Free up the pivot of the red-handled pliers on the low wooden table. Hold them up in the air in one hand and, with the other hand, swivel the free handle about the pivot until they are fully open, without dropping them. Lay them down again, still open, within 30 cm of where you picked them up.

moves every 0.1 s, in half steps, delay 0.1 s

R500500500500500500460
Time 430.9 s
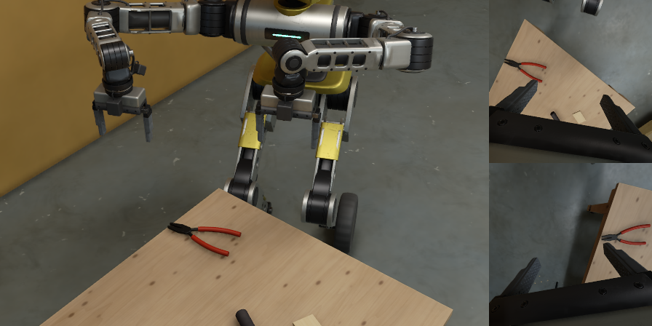C538 R422744589500600500596500473110e403699658 L517730559500600500596500473110e586686580

R505502495500504500460
R511506490500512500460
R521510483500520500467
R529514475500528500500
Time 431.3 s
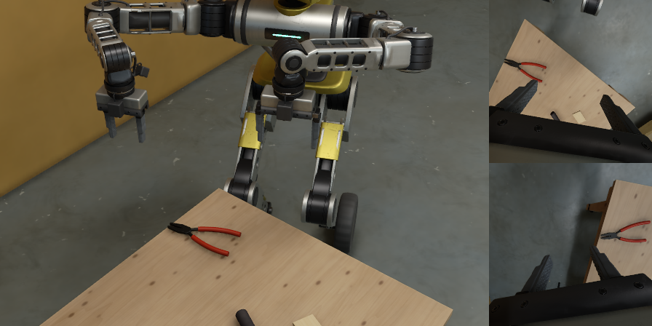C538 R424745587500600500594500465041e404699655 L517730559500600500596500473110e586686580

R535516470500534500500
R536518466500538500500
R538520466500538500500
R538520466500538500500
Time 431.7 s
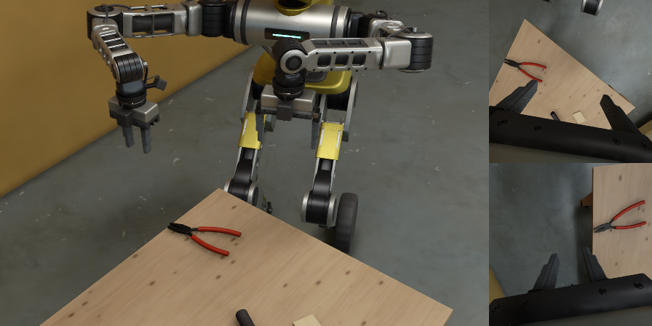C538 R432749580500600500581500442041e407699647 L517730559500600500596500473110e586686580

R538520466498538499500
R538520466500538500500
R538520466500538500500
R538520466500538500500
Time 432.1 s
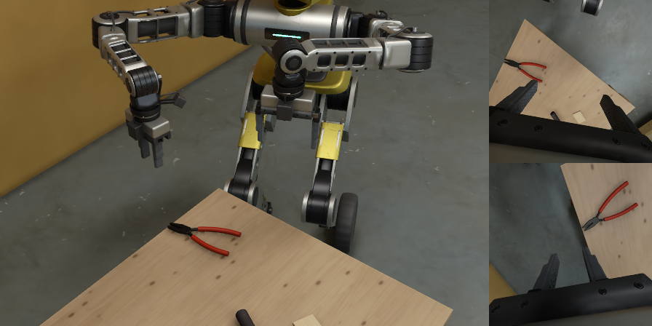C538 R440753573500600501561500421041e412700639 L517730559500600500596500473110e586686580

R535522468498538499500
R536522466498538499500e528498464
R537522468500538500500
R538522466500538500500
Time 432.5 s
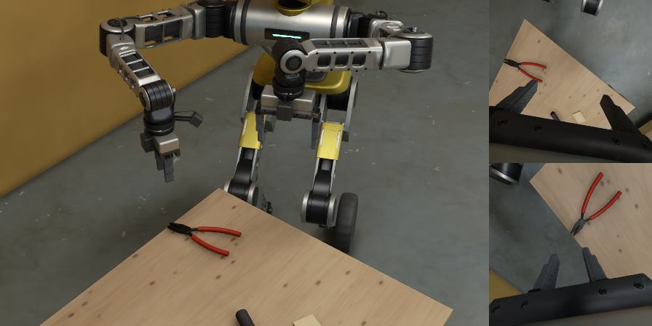C538 R447758566500600500539500408041e416701633 L517730559500600500596500473110e586686580

R535526468500538500500
R535526468498538499500
R535526470498538499500
R535526470500538500500
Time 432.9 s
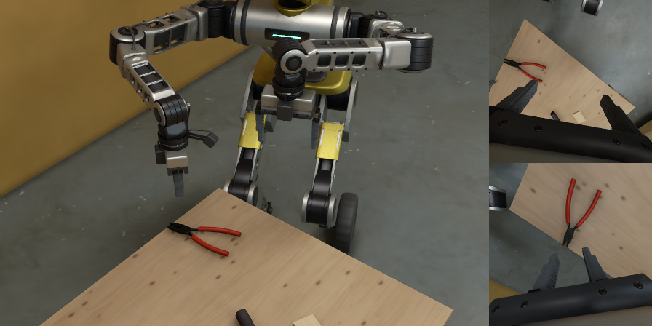C538 R456764559500600500508500400041e425703624 L517730559500600500596500473110e586686580

R533530469500538500500
R533530469500538500500
R532532471500538500500
R532534471500538500500
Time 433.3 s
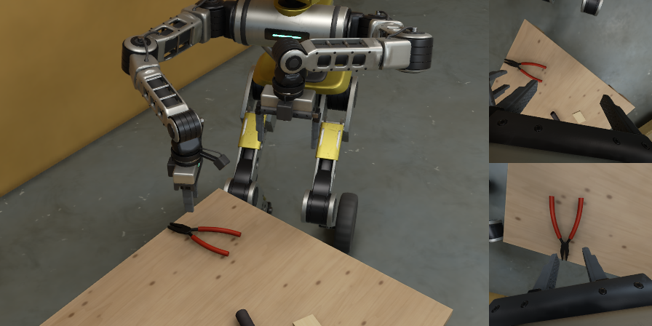C538 R462769553500600501483501401041e431706618 L517730559500600500596500473110e586686580

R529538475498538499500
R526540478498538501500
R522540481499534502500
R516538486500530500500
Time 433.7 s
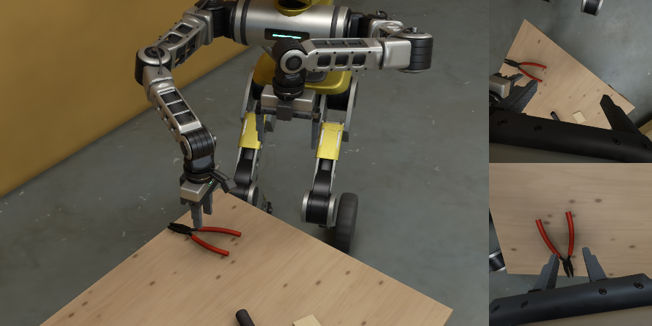C538 R469778548500600500456500410041e439710613 L517730559500600500596500473110e586686580

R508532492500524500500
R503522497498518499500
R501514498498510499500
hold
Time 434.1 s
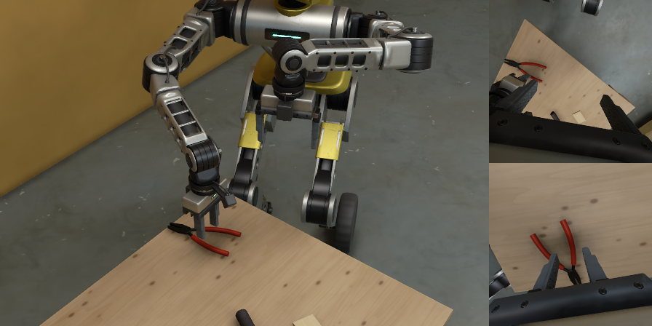C538 R470784546500600500441500419041e443715612 L517730559500600500596500473110e586686580

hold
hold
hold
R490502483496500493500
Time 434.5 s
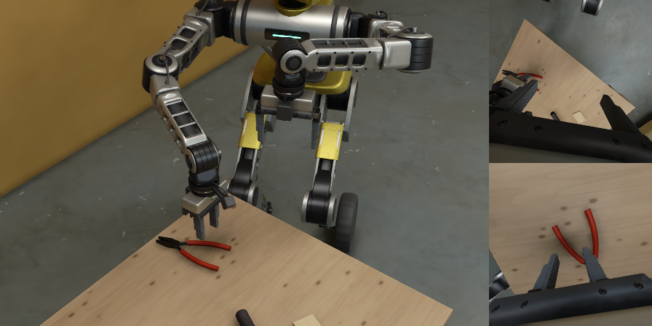C538 R470784546500600500441500419041e443715612 L517730559500600500596500473110e586686580

R479506463490502485500
R469512453483502477500
R470522451481502477500
R479540463484502481500
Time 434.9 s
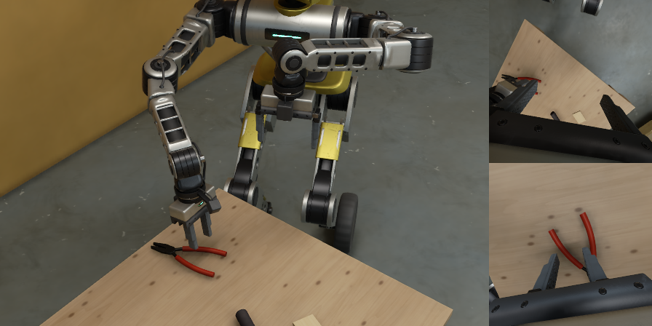C538 R465786538512599491440500420041e443718612 L517730559500600500596500473110e586686580

R492554481489500487500
R498548493494500492500
R501534498
R502524501
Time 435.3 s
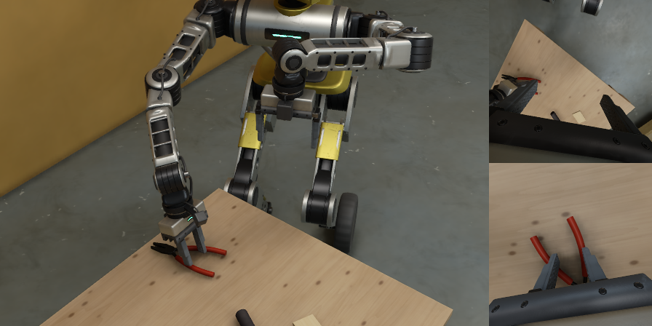C538 R463794534521596484440500420041e444725613 L517730560500600500596500473110e586686580

R503524503
hold
hold
R501502502
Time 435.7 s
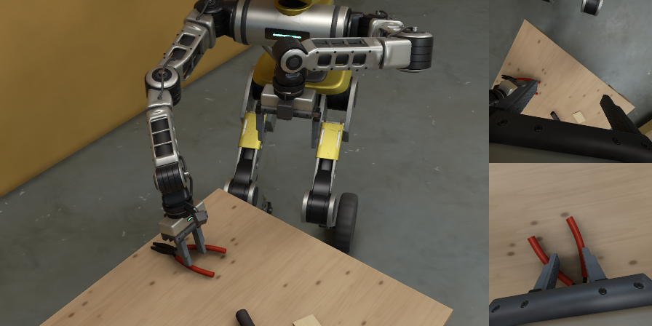C538 R463794534520596483439498420040e444725613 L517730560500600500596500473110e586686580

R500484500
R498474493502498499500
R497474487
R494488482500498500500
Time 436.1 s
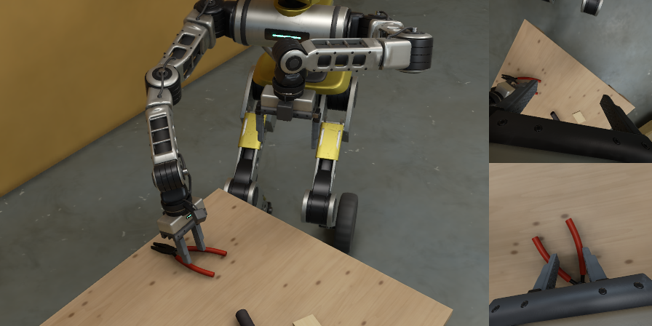C538 R462790533521597485440500420041e446723612 L517730559500600500596500473110e586686580

R491498479
R490502483500498500500
Re560504485
hold
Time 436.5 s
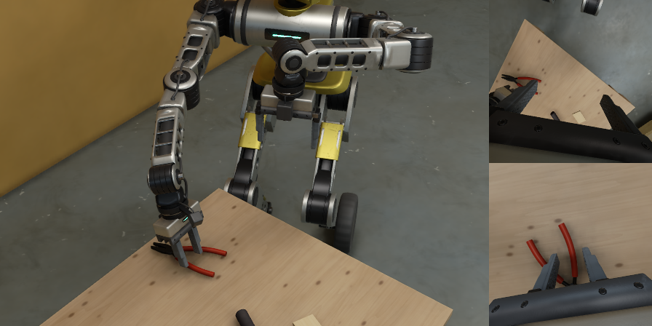C538 R461790529521596485441500419041e458724608 L517730559500600500596500473110e586686580

hold
hold
hold
hold
R499504498495506497500
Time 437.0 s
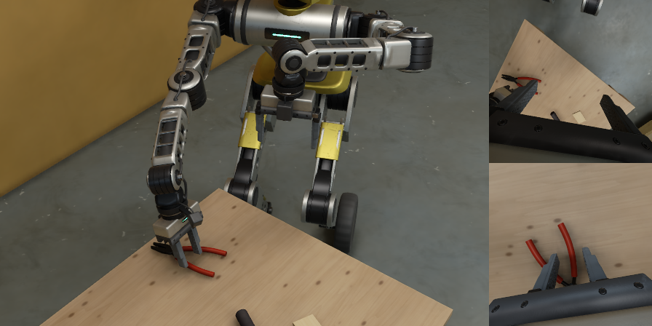C538 R461790529521597485441500419041e459724608 L517730559500600500596500473110e586686580

R498508499492512492500
R497514503491518487500
R502516499488522484500
R502522499486522484500
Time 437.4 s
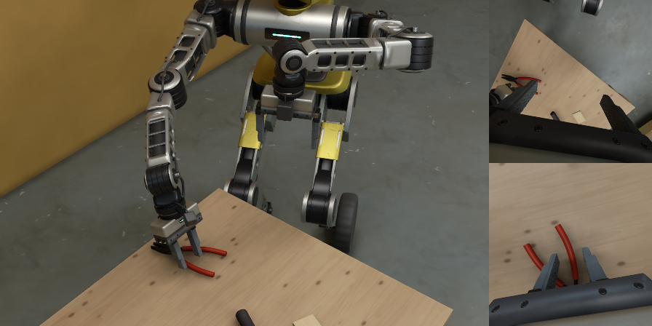C538 R461793529526593475432500427041e444728614 L517730559500600500596500473110e586686580

R502522499490512489500
R500518500497504495500
R500510500
hold
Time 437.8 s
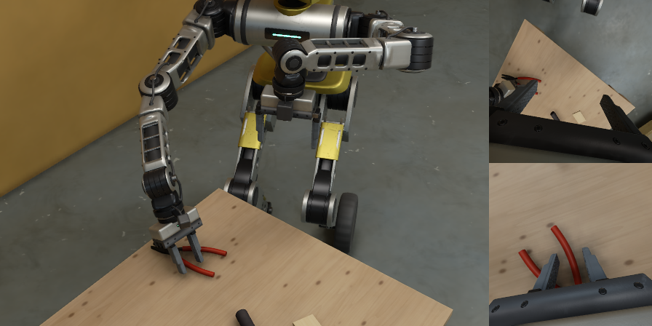C538 R461796529529591470427500431041e440730616 L517730559500600500596500473110e586686580

hold
R500500500499500502460
R500500500499500502460
R498498499500500500460
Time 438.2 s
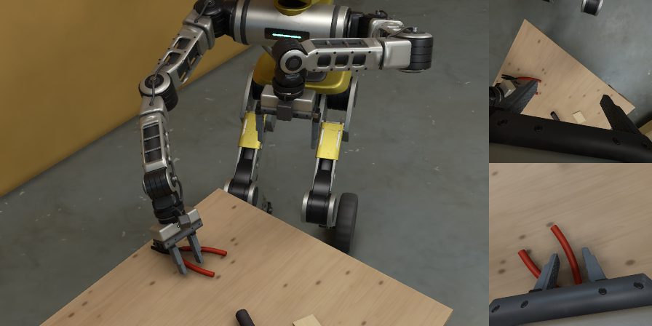C538 R461797529529591469427500431024e440731616 L517730559500600500596500473110e586686580

hold
L500500500500500500460
R500488500500502500500 L493504494501498504460
R500474500501506498500 L487508486501494511460
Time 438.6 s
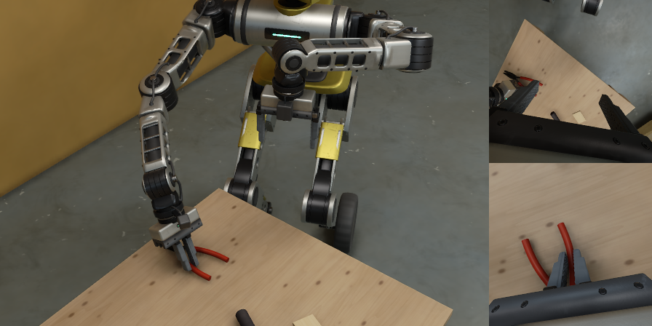C538 R461796529529591470427500432012e440730616 L517731559499600500597501474075e586686580

R500462500505514495500 L479514476502488517467
R501458502510522492500 L471518470503486521500
R501456502511528488500 L464520464504484526500
R501456502511530488500 L463522461505482528500
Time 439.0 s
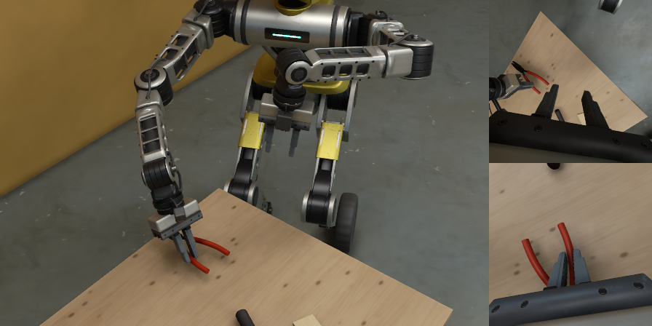C538 R461789529529591470419506441012e438727616 L512734554486599501597514482042e586689579

R501456502513530489500 L463522461505482530500
R503456505513530489500 L462522463503482530500
R500456506513532489500 L460522463503482530500
R502456509513532489500 L460522463503482530500
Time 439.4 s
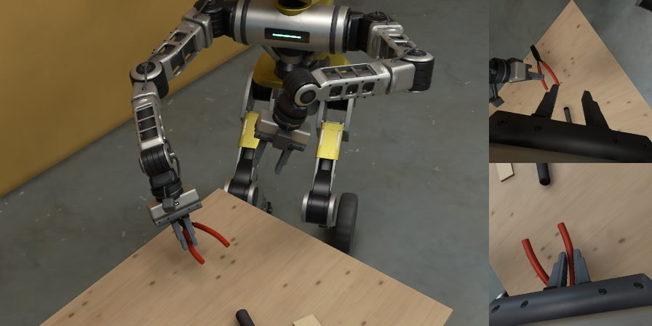C538 R461778530530591472408519465012e435721617 L503739544462593501593538497042e587698577

R504456509514532487500 L462522463505482530500
R504458509514530487500 L462524465505482528500
R503458511513530489500 L459524467503480528500
R504460516513530489500 L459524468503482530500
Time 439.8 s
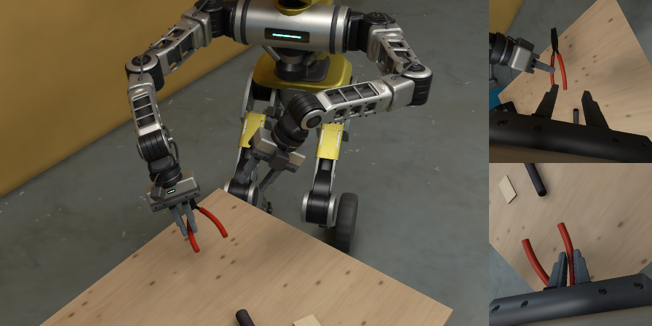C538 R462769532531591474405529490012e432717618 L494744536444583497582556511042e586706576

R506462518511528490500 L461524473503484528500
R506470516511526490500 L466522479502486523500
R505478514508520492500 L473516487502488517500
R503486511505512495500 L483512493501492513500
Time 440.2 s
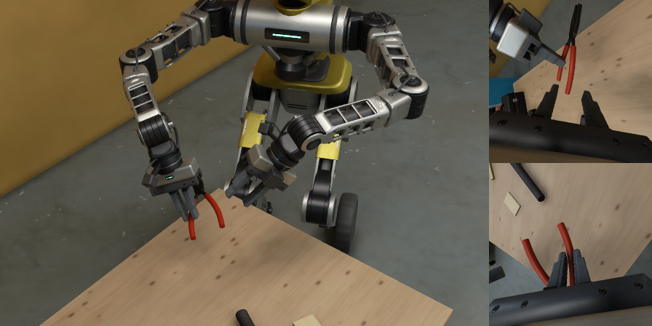C538 R463763536532591475407536510012e429714620 L487749532431572491569569521042e585713576

R500492506503506497500 L490506499500496506500
R501496502
hold
hold
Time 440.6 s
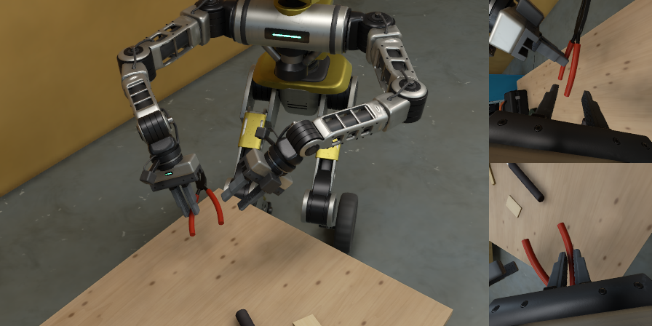C538 R463762537533591475408537513012e428713620 L485750531429570490567571522042e585715576

L487514495502504501500
L474528489504506501500
L463538492504508501500
L459540498502508501500
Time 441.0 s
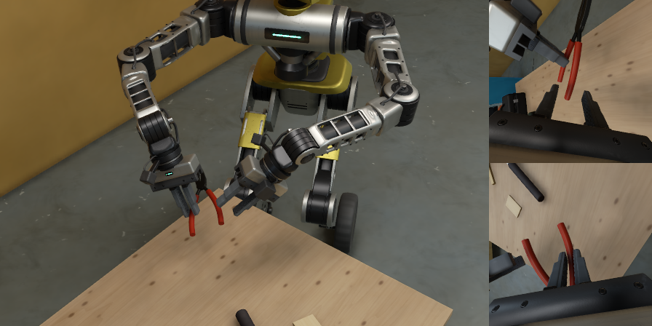C538 R463762537533591475408537513012e428713620 L482754530429570494567571521042e581717576

L465534499
L476522498
L488510499
hold
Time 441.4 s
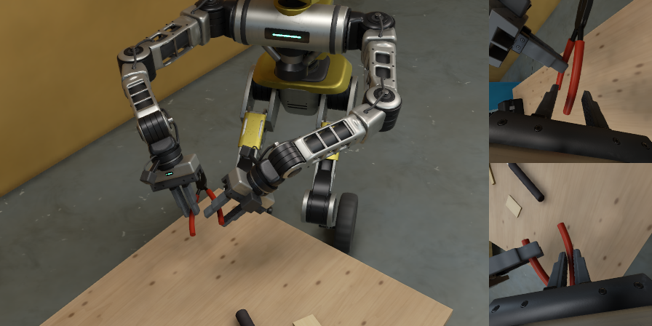C538 R463762537533591475408537513012e428713620 L475760530428570496568571520042e571721577

hold
hold
hold
L500500500500500500460
L500500500500500500460
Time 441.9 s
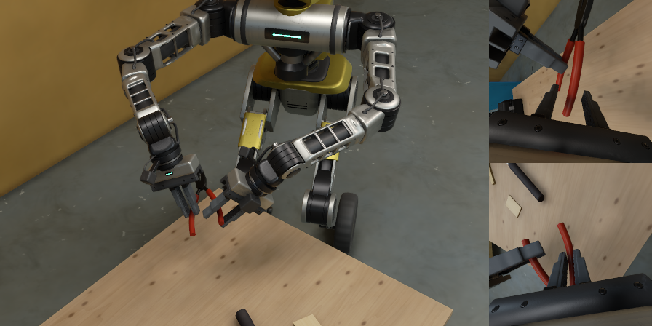C538 R463762537533591475408537513012e428713620 L475760530428570496568571520025e571721577

L500500500502500501476
hold
L502498501500498500500
L506496500496494499500
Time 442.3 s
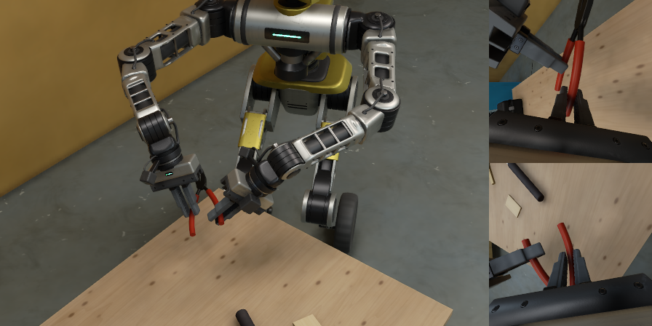C538 R463762537533591475408537513012e428713620 L475760530428570497568571520013e571721577

L510494501494488498500
L515490504492482498500
L521488506491476496500e545464495
L523486508489476495500e540450496
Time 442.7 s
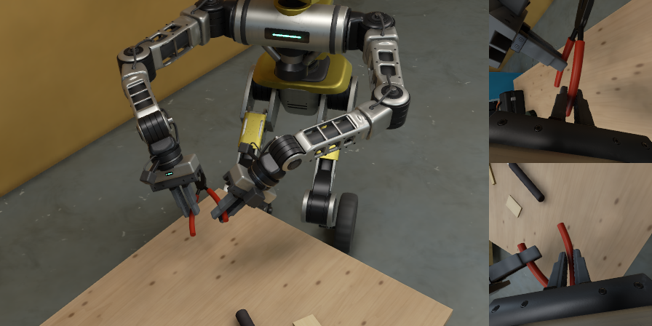C538 R463762536533591475408537513012e428713621 L478758530431571483566570525013e578716576

L522488510489476495500e532452498
L522490512491476496500
L521488514491476496500
L519488513491476496500
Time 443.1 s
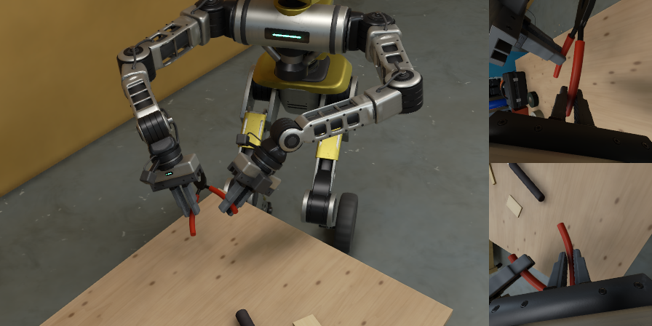C538 R463762537533591475408537513012e428713621 L483756533439571465564570531013e584707576

L517490513493478496500
L513492512494484498500
L510494509496488499500
hold
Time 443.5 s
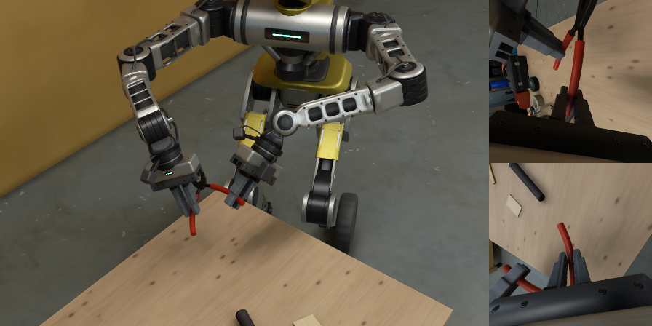C538 R464761537534591475408537512012e428713620 L485755535446570453561571536013e584704576

hold
hold
L502498501500500500540
L502498501500500500540
L502498501500500500540
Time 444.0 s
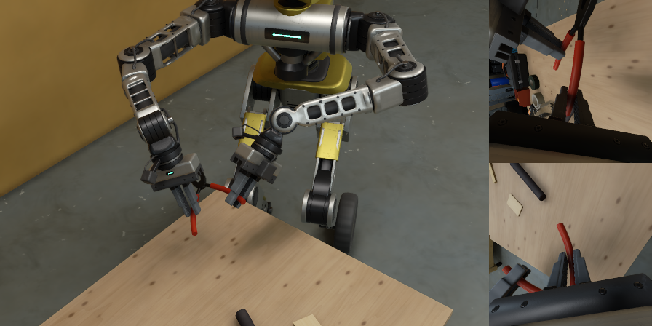C538 R464761537534591475408537512012e428713620 L486755535446570453561571536014e584704576

L500498500500500500515
hold
hold
hold
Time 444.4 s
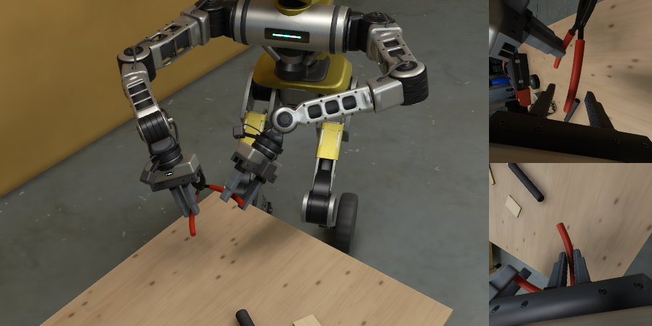C538 R463762537533591475408537513012e428713620 L486754535446570452561571536054e585703576

hold
L507494506
L518478517
L532462527
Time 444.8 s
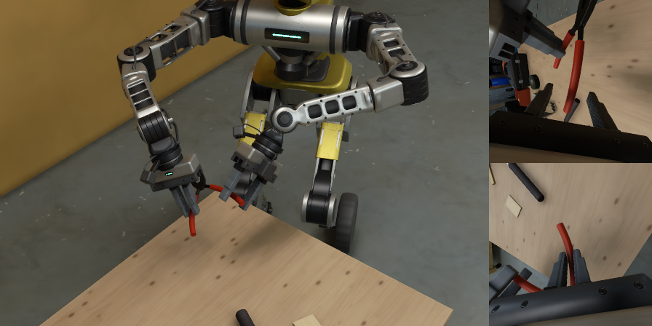C538 R463762537533591475408537513012e428713620 L487753536446570453561571536060e587702576

L544454538
R500506500499500504500 L548456544
R498522499496500509500 L547462541
R498542499492500514500 L539474533e540476515
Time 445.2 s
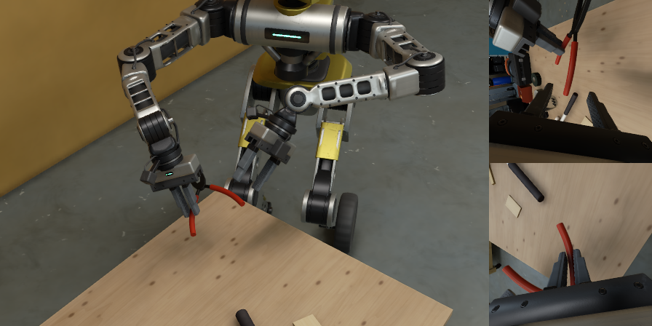C538 R463762536532591475408536513012e428713620 L495745543446570452561571536060e595698578

R496560499488500522500 L527484524e526484511
R494572498487498526500 L514494516
R494578498487498527500 L507498506
R495576497486500529500
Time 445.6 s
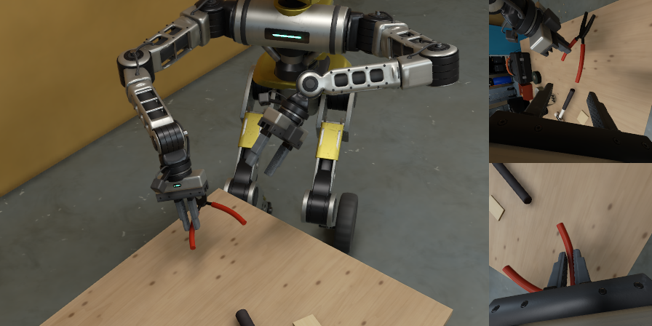C538 R462775536517593467403522510012e427717621 L501741549446570452561571536060e602695581

R495574497486500529500
R496564499490498522500
R498552501495498511500
R498536499
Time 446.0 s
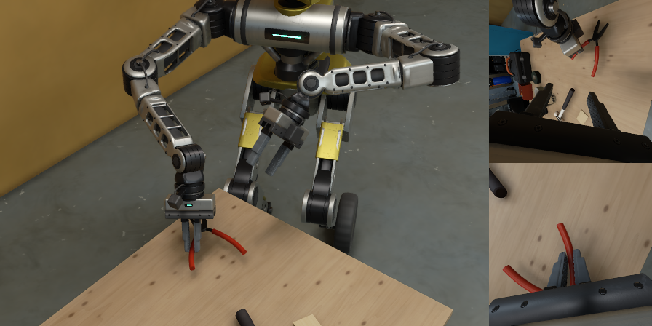C538 R461792536498591458400502508012e430723620 L501741549446570453561571536060e602695581

R500522500
R500510500
hold
hold
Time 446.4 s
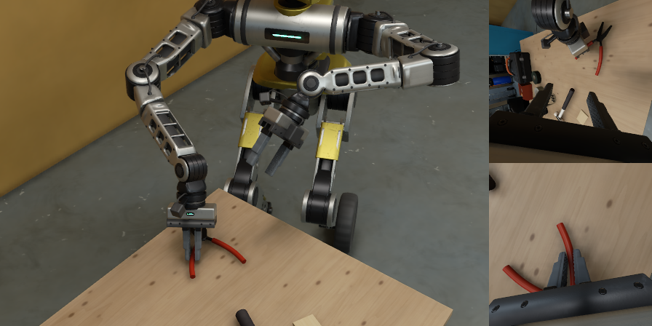C538 R461796535498591458400502508012e431725620 L501741549446570453561571536060e602695581

hold
R500502500499500502540
R500502500499500502540
R500500500500500500534
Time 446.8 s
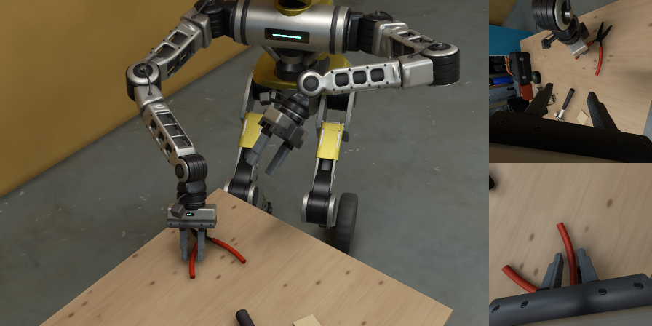C538 R461797535497591458400501508052e431725620 L501741549446570453561571536060e602695581

hold
hold
hold
R500490500
R499470502
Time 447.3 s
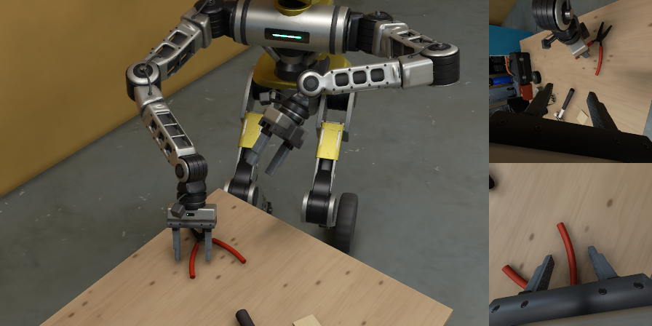C538 R461796535498591458400501508060e431724620 L501741549446570453561571536060e602695581

R500444506
R501422511e480450507
R502414517e476448512
R503418521
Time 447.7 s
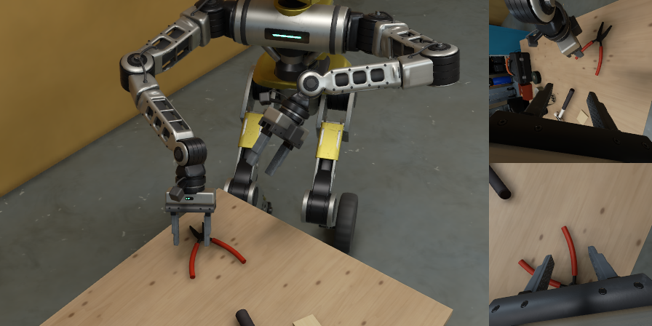C538 R461783537498590458400501508060e428718621 L501741549446570453561571536060e602695581

R501434521
R500452515
R501474511
R501490504
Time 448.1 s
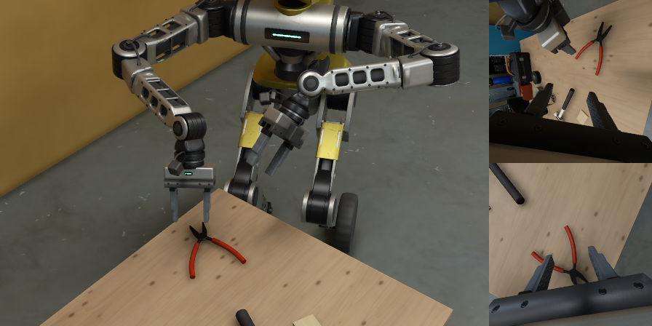C538 R461770541498591458400501508060e424711624 L501741549446570453561571536060e602695581

hold
hold
hold
hold
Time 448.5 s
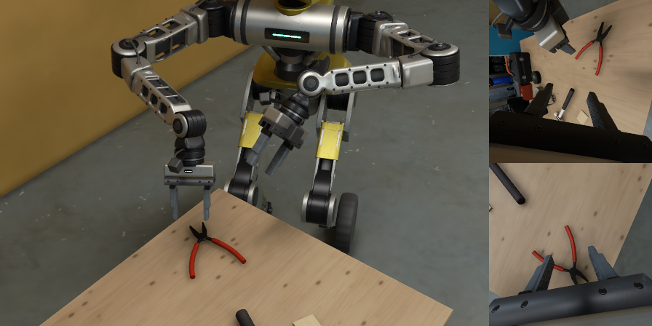C538 R462770541498591458400501508060e423710624 L501741549446570453561571536060e602695581

hold
hold
hold
hold
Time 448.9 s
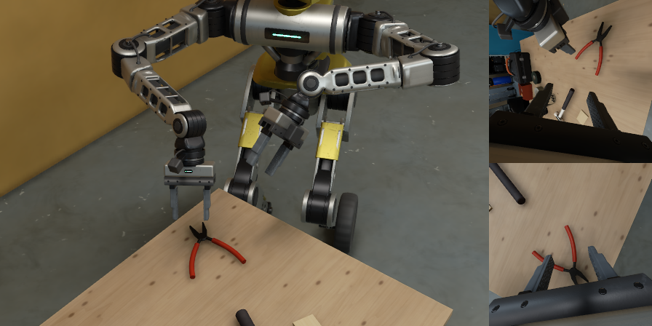C538 R462770541498591458400501508060e424710624 L501741549446570453561571536060e602695581

done
